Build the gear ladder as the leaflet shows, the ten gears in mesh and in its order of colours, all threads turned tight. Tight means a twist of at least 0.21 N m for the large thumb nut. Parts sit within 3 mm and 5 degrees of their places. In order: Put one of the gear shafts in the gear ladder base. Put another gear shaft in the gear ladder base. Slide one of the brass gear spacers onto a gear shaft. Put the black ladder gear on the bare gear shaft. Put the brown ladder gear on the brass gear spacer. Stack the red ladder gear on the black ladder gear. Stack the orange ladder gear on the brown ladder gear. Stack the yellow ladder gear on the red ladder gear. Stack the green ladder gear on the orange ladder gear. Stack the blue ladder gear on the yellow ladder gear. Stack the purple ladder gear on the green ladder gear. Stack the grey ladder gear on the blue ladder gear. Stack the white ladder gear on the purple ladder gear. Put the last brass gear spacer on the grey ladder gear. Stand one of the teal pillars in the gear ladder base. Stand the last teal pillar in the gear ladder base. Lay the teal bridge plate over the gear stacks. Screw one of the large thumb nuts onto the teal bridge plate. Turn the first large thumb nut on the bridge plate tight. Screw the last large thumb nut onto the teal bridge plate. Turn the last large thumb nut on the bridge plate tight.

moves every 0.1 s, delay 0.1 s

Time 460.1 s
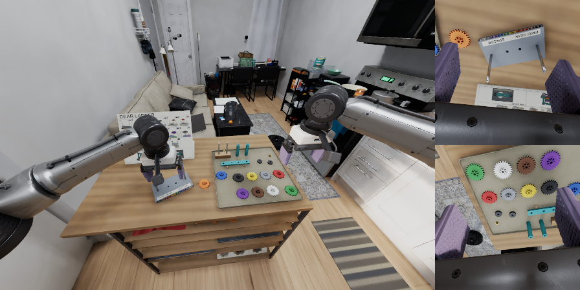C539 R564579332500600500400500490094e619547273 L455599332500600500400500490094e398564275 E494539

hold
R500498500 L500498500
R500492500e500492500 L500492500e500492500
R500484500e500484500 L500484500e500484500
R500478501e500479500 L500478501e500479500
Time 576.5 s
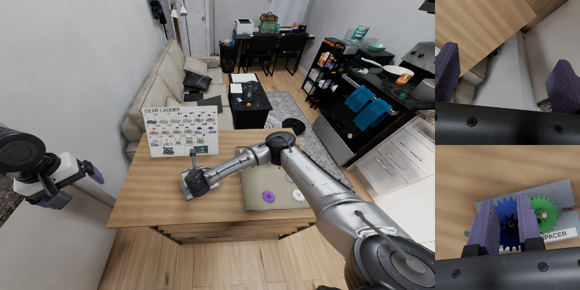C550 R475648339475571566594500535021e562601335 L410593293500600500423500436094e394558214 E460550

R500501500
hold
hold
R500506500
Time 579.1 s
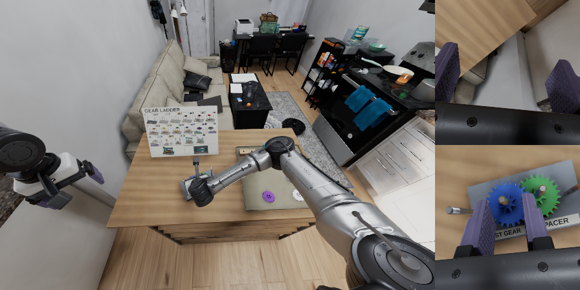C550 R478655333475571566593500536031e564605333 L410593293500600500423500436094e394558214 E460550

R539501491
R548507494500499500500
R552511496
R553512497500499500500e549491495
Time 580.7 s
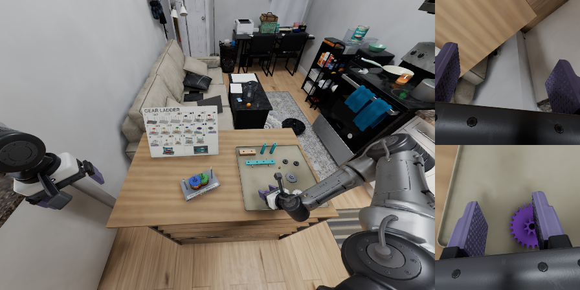C550 R565669323471570565591500541050e634582313 L410593293500600500423500436094e394558214 E460550

R513503499
R505501500
hold
hold
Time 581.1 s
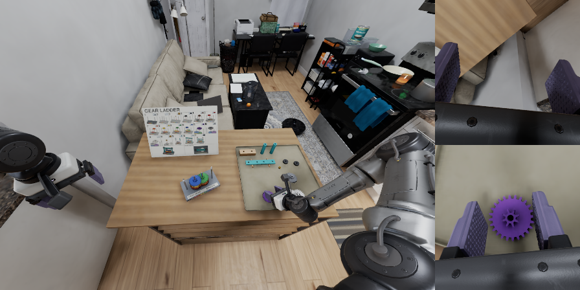C550 R570670323470570565591500541050e637578310 L410593293500600500423500436094e394558214 E460550

hold
R499501501500503500481
R499502502500507499500
R498504502500510499500
R498505503500512500500
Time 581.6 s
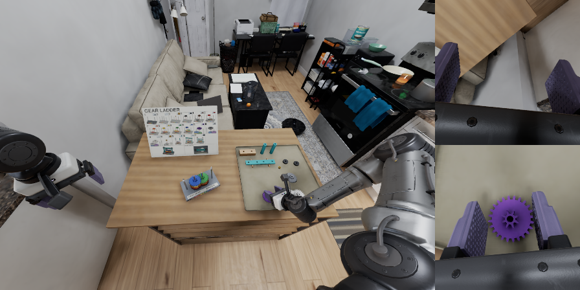C550 R570671323474571566593500537046e636580311 L410593293500600500423500436094e394558214 E460550

R499508502500509500500
R499511501500505500500
R500513501
R500512500500501500500
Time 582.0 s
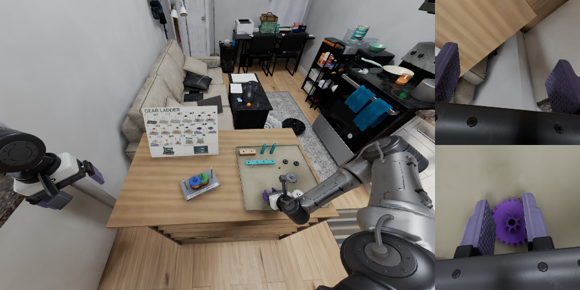C550 R569674324483571569597500524031e632585313 L410593293500600500423500436094e394558214 E460550

hold
R500502500
hold
R500500500500500500469
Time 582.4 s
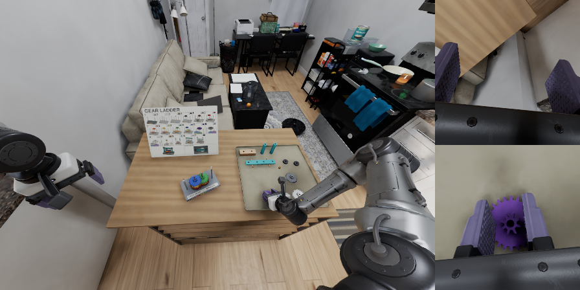C550 R569677324484571569597500523031e631587314 L410593293500600500423500436094e394558214 E460550

hold
hold
hold
hold
hold
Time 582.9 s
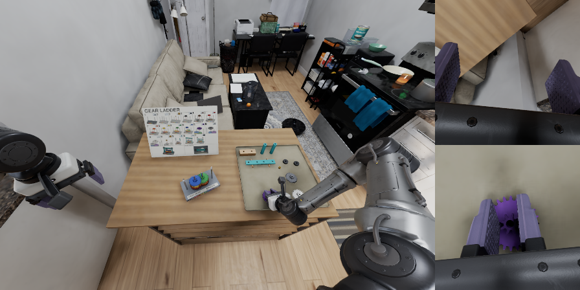C550 R569677324484571569597500523022e631587314 L410593293500600500423500436094e394558214 E460550

R499496500
R498489500
R488482501
R471479503500499500500
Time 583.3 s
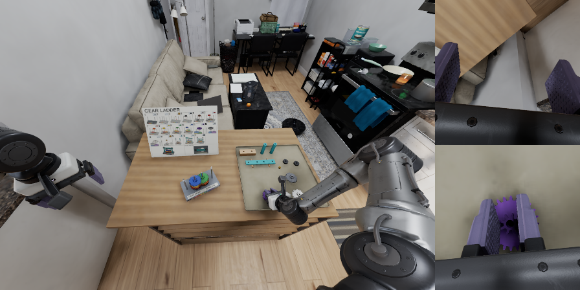C550 R569674324484571569597500523021e632586314 L410593293500600500423500436094e394558214 E460550

R456479505500498500500e481508515
R450481505500497500500
R448482506
R448483505500498500500
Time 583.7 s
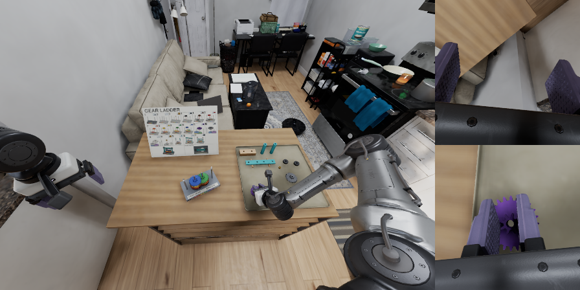C550 R550665326482571568596500526021e625589319 L410593293500600500423500436094e394558214 E460550

R447483505500498500500
R448483506500498500500
R448483506500497500500
R448483505500497501500
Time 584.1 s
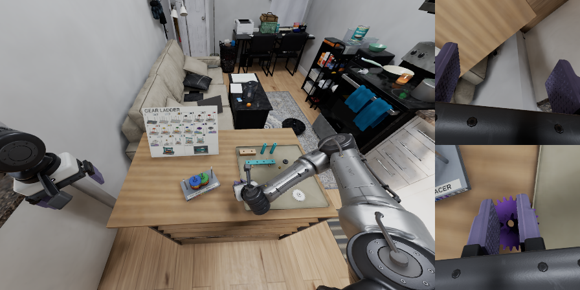C550 R527658329480571568596499529021e609596327 L410593293500600500423500436094e394558214 E460550

R448483505500498501500
R448483505500498500500e453502513
R450484505500498500500
R453485505500498500500
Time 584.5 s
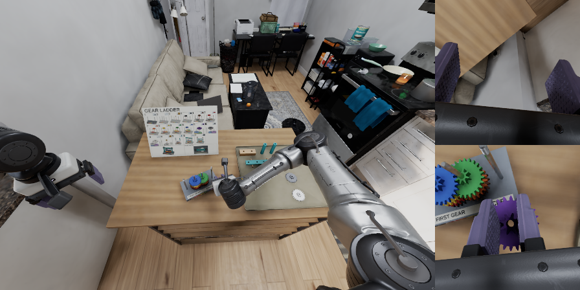C550 R504650331477571567595500533021e589599333 L410593293500600500423500436094e394558214 E460550

R463488503500498500500
R475491502
R487495502
hold
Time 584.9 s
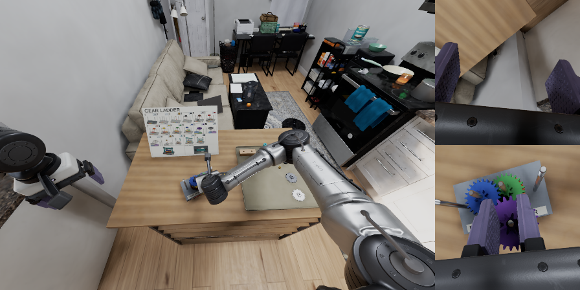C550 R490646332476571566594500534021e575599336 L410593293500600500423500436094e394558214 E460550

R499500500
R500500499
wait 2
R496500509
R492500518
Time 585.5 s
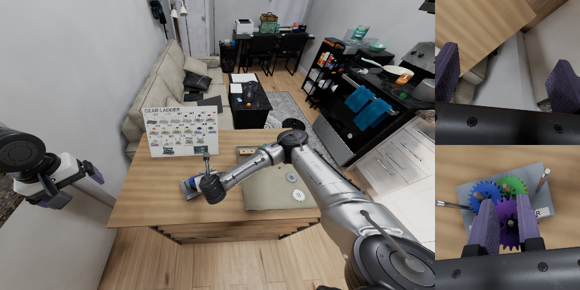C550 R489646333476571566594500534021e573599336 L410593293500600500423500436094e394558214 E460550

R489501525500499500500
R488502525501499501500
R492505517
R497507506
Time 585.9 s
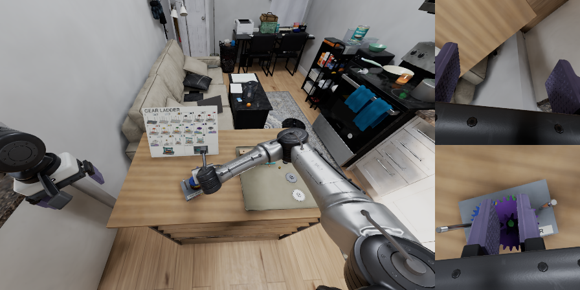C550 R485646342475571566594500535021e572597336 L410593293500600500423500436094e394558214 E460550

R500507501
R501505500
R500503500
hold
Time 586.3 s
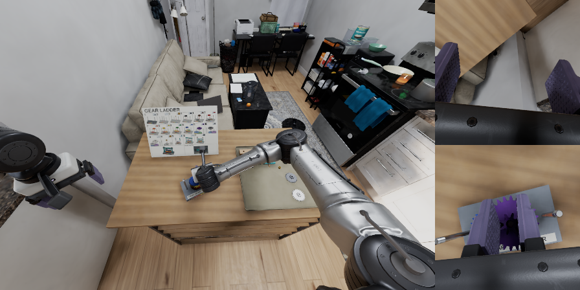C550 R484649344475570567594500535021e572598336 L410593293500600500423500436094e394558214 E460550

hold
hold
R500509499
R501517499499500499500
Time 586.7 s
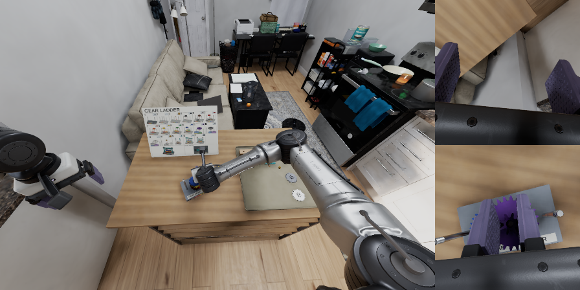C550 R484650344475570567594500535021e572599336 L410593293500600500423500436094e394558214 E460550

R501519499
R500516500
R500513500
R500510500
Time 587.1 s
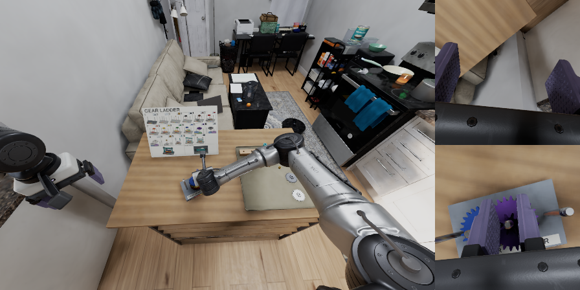C550 R484657343476571566594500535021e571602335 L410593293500600500423500436094e394558214 E460550

hold
R500501500
hold
hold
R500500500500500500510
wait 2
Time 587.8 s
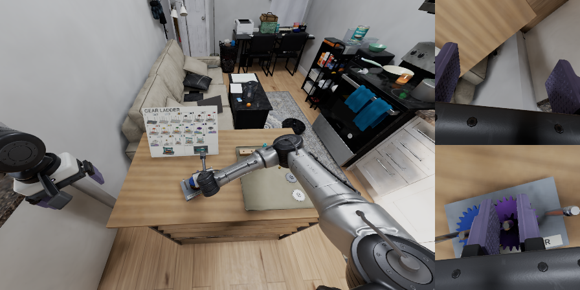C550 R484659343475571566594500535021e571603334 L410593293500600500423500436094e394558214 E460550

hold
hold
hold
R501496497
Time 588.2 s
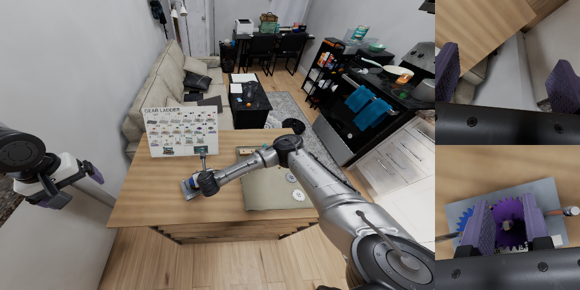C550 R484659343475571566594500535031e571603334 L410593293500600500423500436094e394558214 E460550

R504490491
R507484486
R509480482
R515482484500500500519
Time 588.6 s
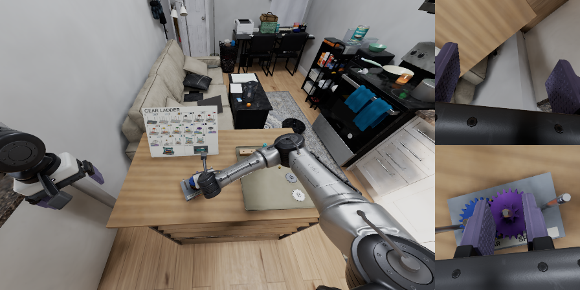C550 R486655340475571566594500535031e572602334 L410593293500600500423500436094e394558214 E460550

R523489490500501500500e518492502
R534498497500502500500e528492500
R544504503500503500500
R550508506500503500500
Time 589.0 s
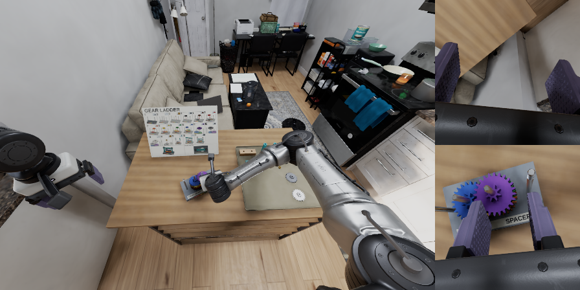C550 R493650335476571566594500534042e580599335 L410593293500600500423500436094e394558214 E460550

R552510507500503500500
R551509507500504500500
R551509507500504500500
R551509507500503500500
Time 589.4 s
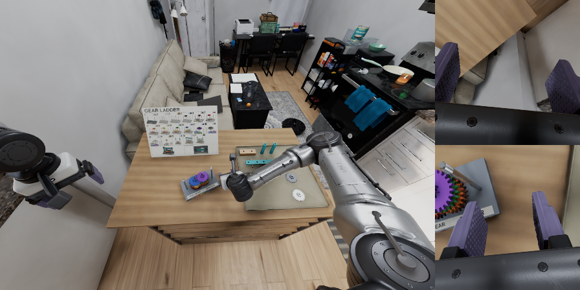C550 R518654338479571568596500529050e601595331 L410593293500600500423500436094e394558214 E460550

R552509507500503500500
R552510507500503500500
R551510507500503500500
R551509508500503500500
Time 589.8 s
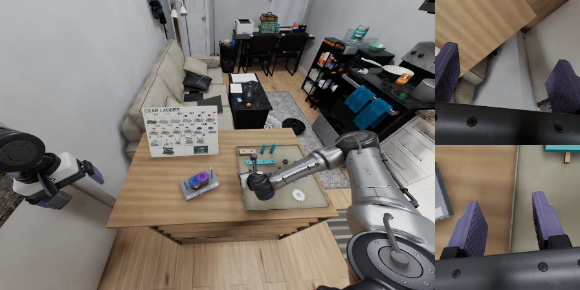C550 R541658341482571568597500524050e620588323 L410593293500600500423500436094e394558214 E460550

R551509508500504500500
R551509507500504500500
R551509507500503500500
R552509507500503499500
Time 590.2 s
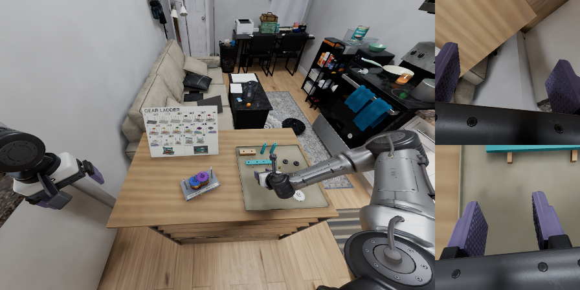C550 R563662344486571569598501519050e633578314 L410593293500600500423500436094e394558214 E460550

R552509507500503499500
R551509507500503500500
R551509507500504500500
R549509507500503500500
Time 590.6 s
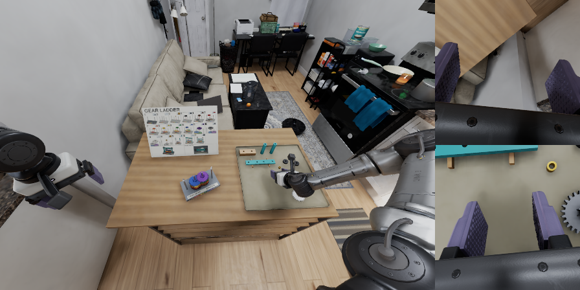C550 R586666347489571570599500515050e641570306 L410593293500600500423500436094e394558214 E460550

R544508506500503500500e509492489
R536506505500503500500
R523504503
R513502502
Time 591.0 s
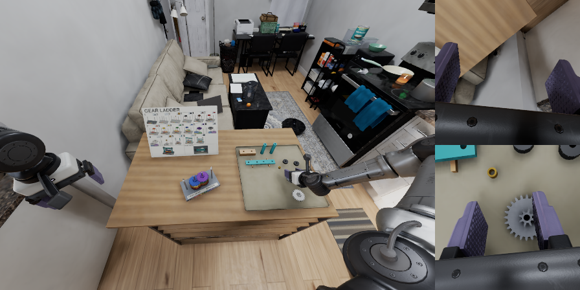C550 R605669349493571570599500510050e645565301 L410593293500600500423500436094e394558214 E460550

hold
hold
hold
hold
R499506501500501500481
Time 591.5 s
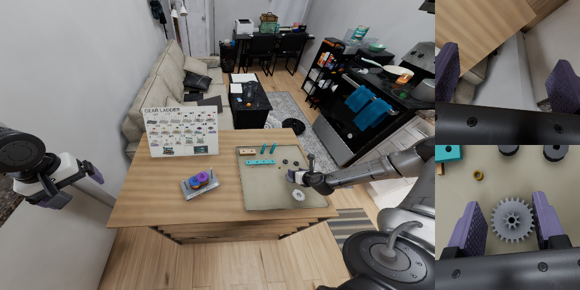C550 R608670350493571570600500510050e645564300 L410593293500600500423500436094e394558214 E460550

R499511501
R499514501
R500513501
R500511501
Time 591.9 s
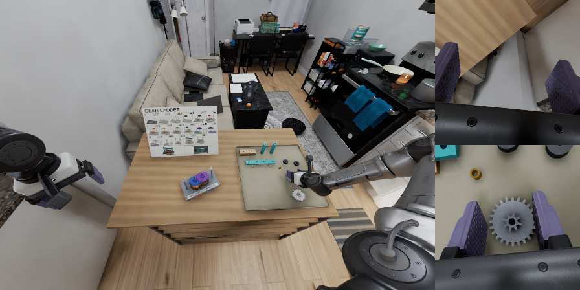C550 R608673350493571570600500509050e644567303 L410593293500600500423500436094e394558214 E460550

R500508500
R500505500
hold
hold
